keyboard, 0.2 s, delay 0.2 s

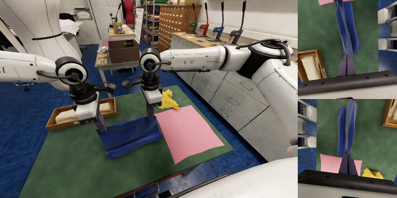R 5 380 288, 1 100 -6, -29 5 96, 3. L -194 380 224, 2 100 -5, 29 -5 -95, 2. Base. Head -17 43. Camera 1297, 0 68 73, 100 0 0

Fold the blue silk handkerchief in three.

R> a6 r33 s13 k2 z2 L> a7 r33 s13 k1 x2
